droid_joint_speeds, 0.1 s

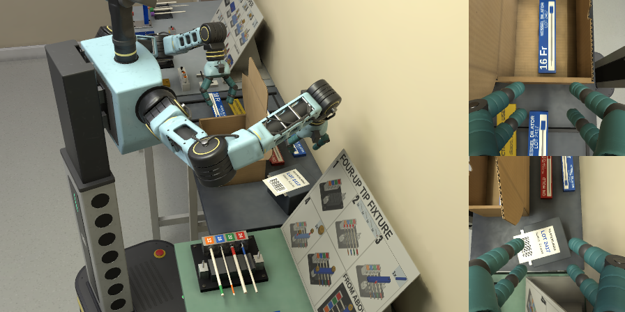R joints 32 102 -17 101 127 -93 26, 390 -408 232, 12 41 -91, 96 -28 0, 51, tips 19 -34 131, 19 33 131, -19 33 131, -19 -33 131. L joints 56 30 -50 121 85 -99 65, 356 14 128, -11 -41 -90, -96 26 -1, 51, tips 19 34 131, 19 -34 131, -19 -33 131, -19 34 131. Torso joints 669. Base. Camera -372 -1390 1157, 38 68 -62, 88 -48 2

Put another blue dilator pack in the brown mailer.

[0.00, 0.00, 0.00, 0.00, 0.00, 0.00, 0.00, 0.55, 0.000, 0.000, 0.000, 0.000, 0.000, 0.000, 0.000, 0.000, 0.000, 0.000, 0.000, 0.000, -0.23, 0.50, 0.24, -0.16, 0.14, 0.05, -0.65, 0.54, 0.000, 0.000, 0.000, 0.000, 0.000, 0.000, 0.000, 0.000, 0.000, 0.000, 0.000, 0.000, 0.000, 0.000, 0.000, 0.00]
